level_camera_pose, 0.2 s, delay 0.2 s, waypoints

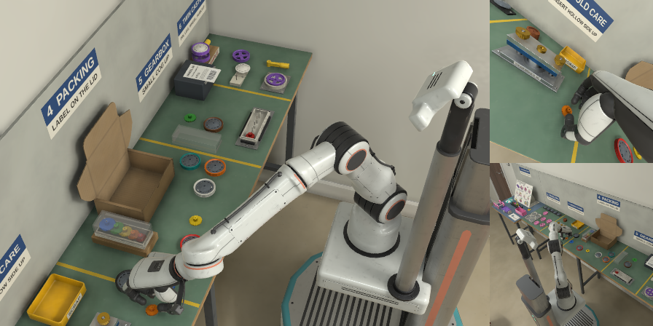R -250 1365 805, -4 100 0, -94 -4 33, 15, tips 24 41 154, 24 93 156, 9 62 105, -14 57 93, -30 55 84. Base. Camera 1380, -1 72 69, 100 1 0
R437841451496600500406496533015t500500500i500500500m500500500r500500500l500500500 B500500500

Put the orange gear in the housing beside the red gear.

R437843451495600500406496533016m500500499
